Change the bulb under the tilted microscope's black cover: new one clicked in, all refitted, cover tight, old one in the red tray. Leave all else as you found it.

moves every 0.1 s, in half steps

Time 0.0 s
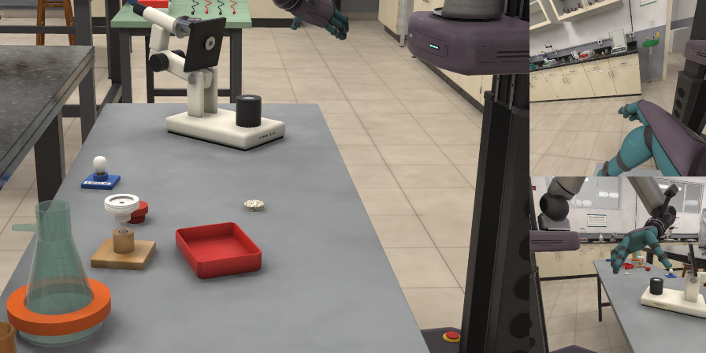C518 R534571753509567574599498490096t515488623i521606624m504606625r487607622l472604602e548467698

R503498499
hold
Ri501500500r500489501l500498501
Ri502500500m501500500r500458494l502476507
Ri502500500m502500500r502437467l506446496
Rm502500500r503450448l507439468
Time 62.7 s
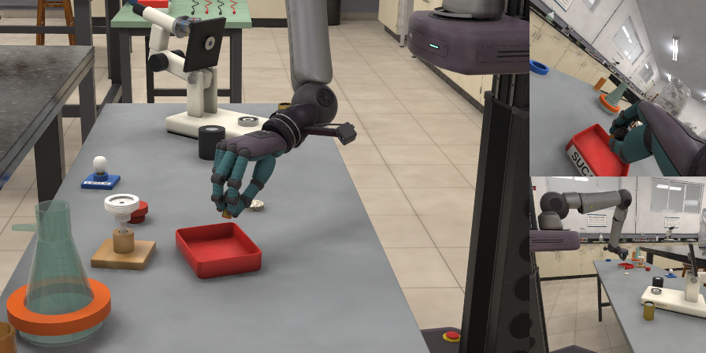C518 R490606539464585461443447437007t515535623i524554625m506559625r490543556l478541551e517507632

R455506487497504501500
R468504492
R484500496499502502500
R496500500
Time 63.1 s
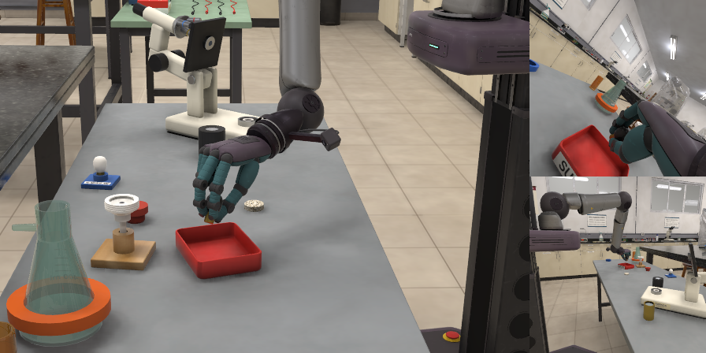C518 R485607537463584461442446439007t515535623i524554625m506559625r490543556l478541551e517510631

hold
hold
hold
R499506502509500491500
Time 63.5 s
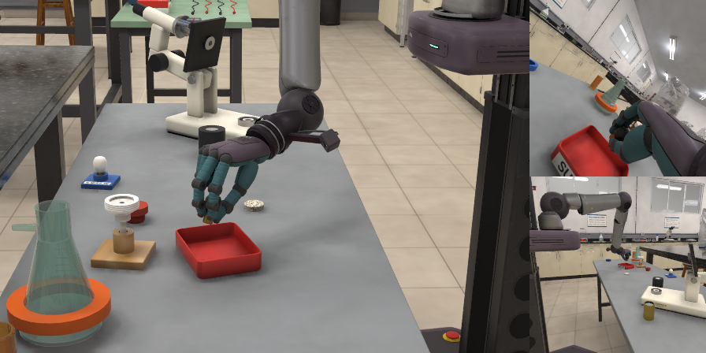C518 R484607537463584461442446439007t515535623i524554625m506559625r490543556l478541551e517510631

R498514499518500483500
R496520498527500476500
R499526497530500471500
R499526497529500472500
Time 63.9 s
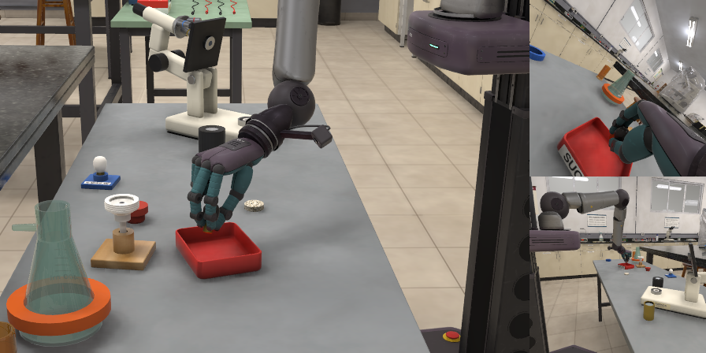C518 R484612537474593473436463433007t515535623i524554625m506559625r490543556l478541551e519506627

R499530497525500475500
R501534498518500483500
R501538498
R502536501
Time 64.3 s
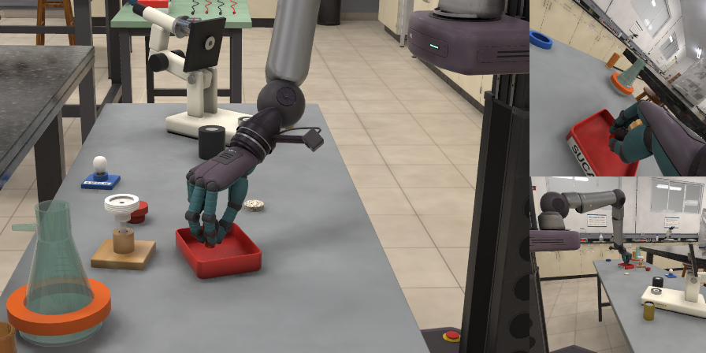C518 R484617536483597482433476430007t515535623i524554625m506559625r490543556l478541551e523504620

R501530503
R501518503t501509497i499497499m500492496
hold
hold
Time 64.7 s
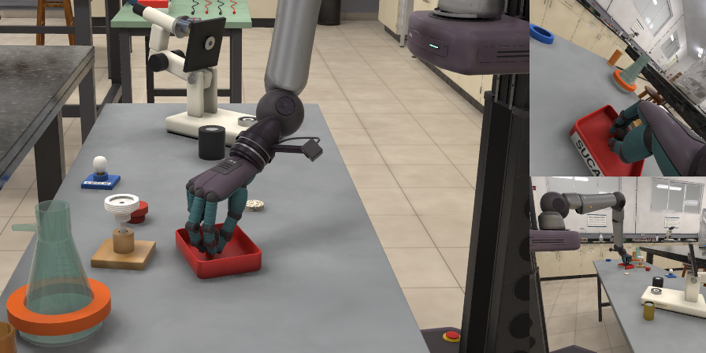C518 R484621537483597483433476430007t516535623i523554625m507558625r490543556l478541551e523507619

hold
hold
Rt500505499i499499500m500496499
Rt499500500i500499500m500499500
Rt500498500i500502500m500502500
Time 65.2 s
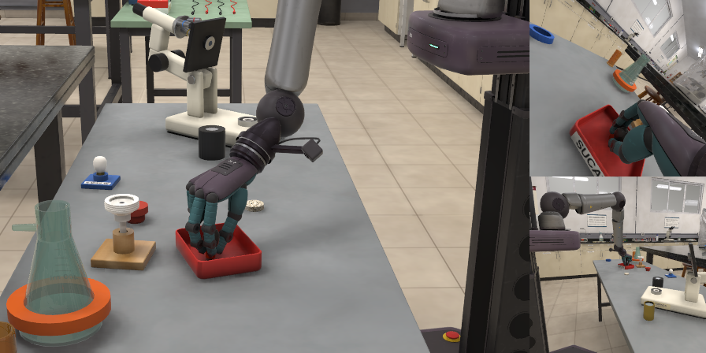C518 R484621537483597483433476430008t516534624i523555625m507559625r490543556l478541551e523507619

Rt500496500i500504500m500504500
Rt500489500i500515500m500511499r500499502l500499501
R502494501t500482500i500522500m500518499r500497503l501497503
R502472501t499487500i500517500m500514500r500498506l500498505e501484507
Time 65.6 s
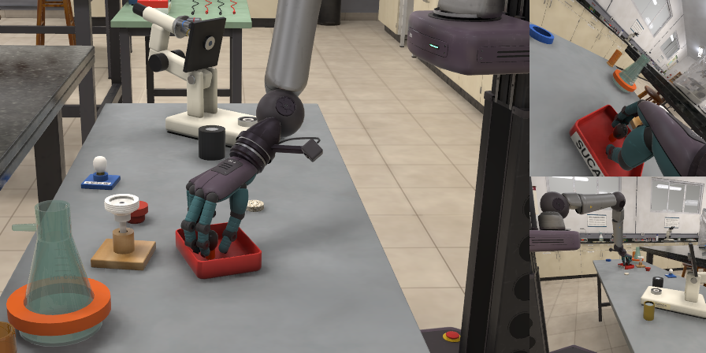C518 R484621536483597483433476430038t516520624i524573625m507574624r490541558l479539553e523507619

R502446501t499493500r500499504l500499503e507458508
R501414503499500497500l500500502e519426508
R495394509r500500502l501500502e528406506
R480394532497506501500m499500500e519412533
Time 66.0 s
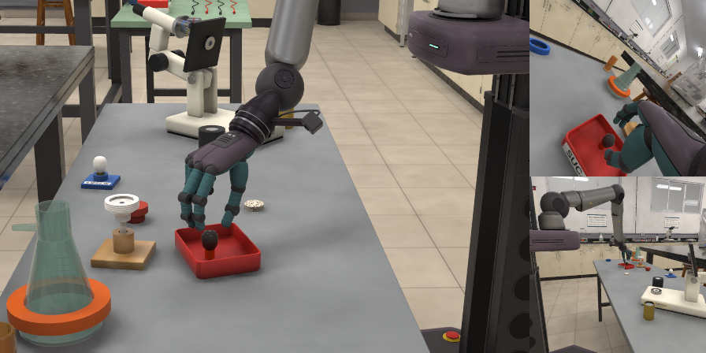C518 R484608537484597483433476430046t515516624i523577625m507578625r490540562l479539557e525498620

R461408563492512507500r500500502e499436565
R442440594487520511500r500500502l500500502e475470596
R427466613482522516500r500500502
R420484623484526516500r500500502l500500502
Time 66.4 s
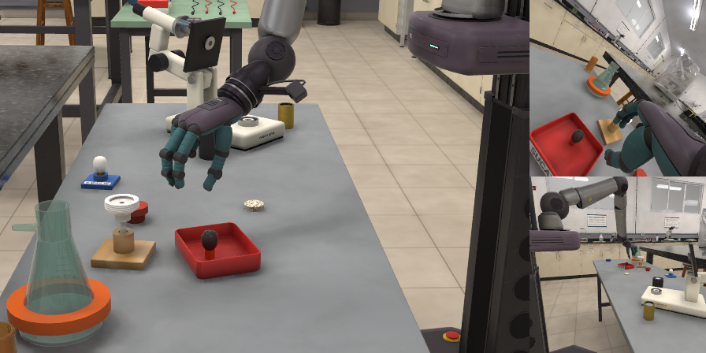C518 R474599550476595478428468439046t515516624i523577625m506578625r490540565l479539559e523490632

R416492625484526516500
R418494626489526512500
R416496625493526510500
R416494625498526504500
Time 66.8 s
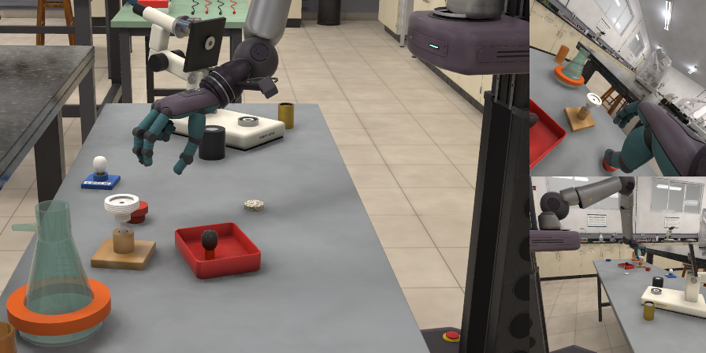C518 R461598570467591477422460451046t515516624i523577625m506578625r490540566l479539560e518493647

R413494626502526496500e498494558
R412494625506526489500
R411494627509528484500
R410494624512526477500
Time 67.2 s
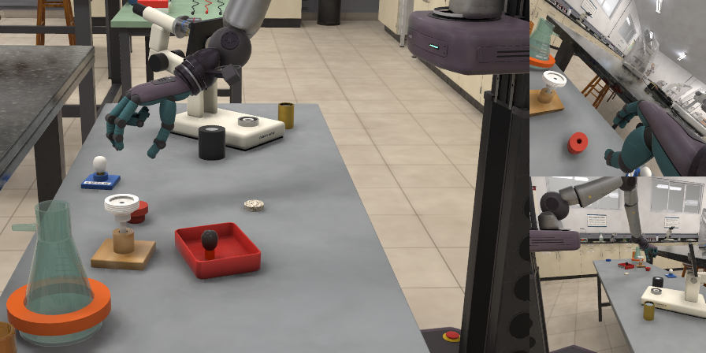C518 R447598589469594484414466462046t515516624i523577625m506578625r490540566l479539560e518491655

R411494622513526471500
R412494621514524466500
R413492614513524464500
R419502604512522465500
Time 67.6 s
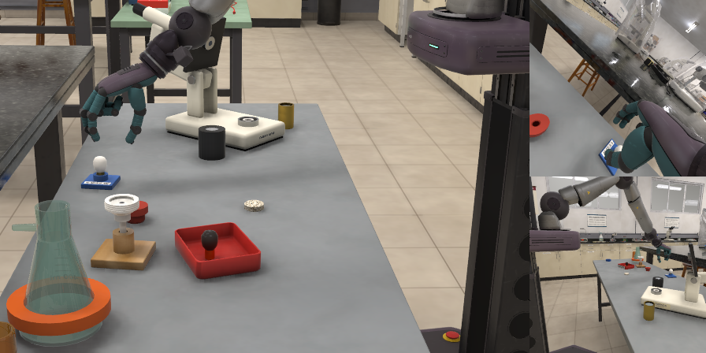C518 R433599609486599495405485472046t515516624i523577625m506578625r490540566l479539560e521487647

R427516588511518467500e497556389
R449534561509512475500e488570425
R471546537507508483500
R490540518
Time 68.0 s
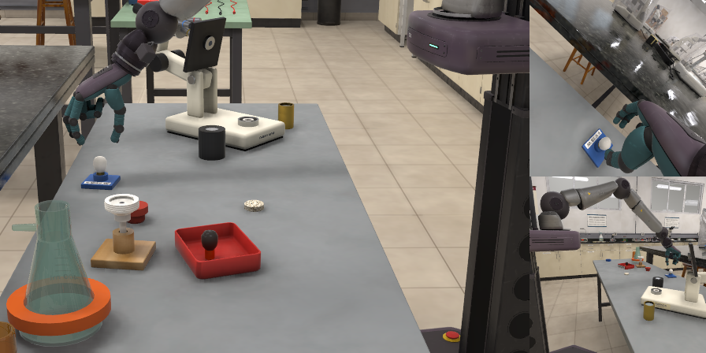C518 R425604618499600499402499478046t515516624i523577625m506578625r490540566l479539560e520495634

hold
R502510505
hold
hold
hold
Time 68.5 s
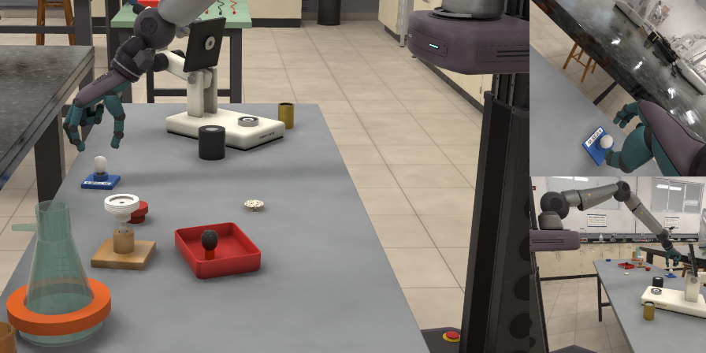C518 R425606619500600500402500479046t515516624i523577625m506578625r490540566l479539560e520498633

hold
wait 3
R505516503t500505500i500496500m500496500
R507532504
R507546504i500496500m500496500
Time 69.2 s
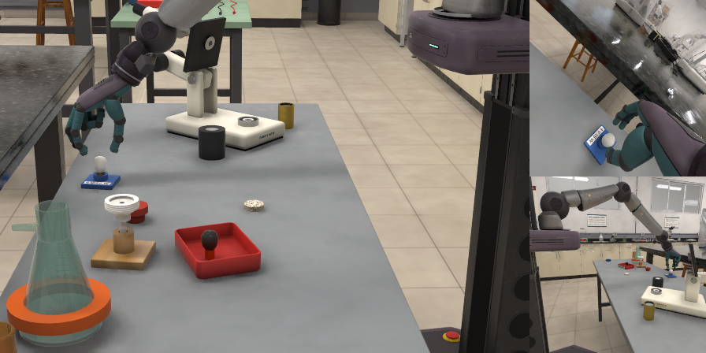C518 R426608619500600500402500479040t515519624i523574625m506575625r490540566l479539560e519499633

R504548505t500503500i500496500m500496500
R501534503t500503500m500496500
R502520501t500503500i500497500m500496500
Rt500503500i500497500m500496500
